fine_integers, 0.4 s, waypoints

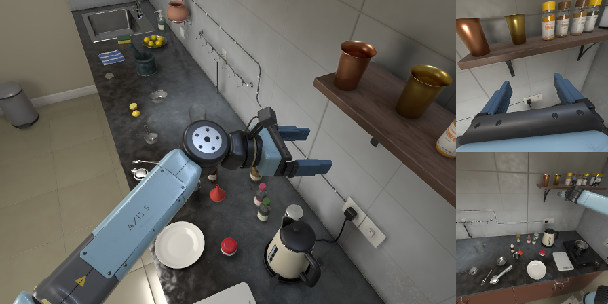R 790 11 683, 86 -48 -20, -47 -88 8, 86. Camera 402 -161 1100, 46 49 -74, 75 -66 3
78996,1083,68280,21346,-4619,17066,8600

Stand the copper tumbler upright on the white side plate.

83430,421,76525,22421,-4097,17921,8600
